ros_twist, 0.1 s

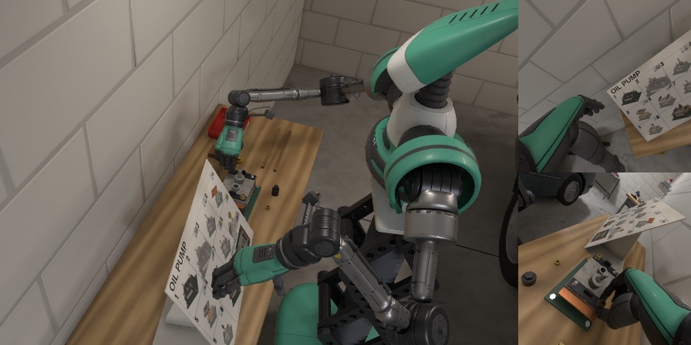R 469 -146 85, -1 0 -100, 8 100 0, 2, tips 15 34 124, 16 59 125, 7 44 72, -10 40 64, -21 39 58. L 373 466 342, 0 0 -100, -100 0 0, 96, tips 15 12 123, 21 -106 124, 4 -106 125, -13 -107 122, -28 -104 102. Base. Camera 390 1023 1132, 0 -74 -67, -99 -9 11

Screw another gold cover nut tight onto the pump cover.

right_twist: {linear: {x: -0.002, y: -0.005, z: -0.004}, angular: {x: -0.07, y: -0.04, z: -2.05}}
right_gripper: {position: 0.000}
right_thumb: {thumb_x: 0.001, thumb_y: 0.010, thumb_z: -0.001}
right_index: {index_x: 0.004, index_y: -0.022, index_z: -0.006}
right_middle: {middle_x: 0.000, middle_y: 0.001, middle_z: -0.010}
right_ring: {ring_x: 0.000, ring_y: -0.003, ring_z: -0.012}
right_little: {little_x: -0.001, little_y: 0.010, little_z: -0.008}
left_twist: {linear: {x: 0.000, y: 0.000, z: 0.000}, angular: {x: 0.00, y: 0.00, z: 0.00}}
left_gripper: {position: 0.096}
left_thumb: {thumb_x: 0.000, thumb_y: 0.000, thumb_z: 0.000}
left_index: {index_x: 0.000, index_y: 0.000, index_z: 0.000}
left_middle: {middle_x: 0.000, middle_y: 0.000, middle_z: 0.000}
left_ring: {ring_x: 0.000, ring_y: 0.000, ring_z: 0.000}
left_little: {little_x: 0.000, little_y: 0.000, little_z: 0.000}
cmd_vel: {linear: {x: 0.000, y: 0.000}, angular: {z: 0.00}}
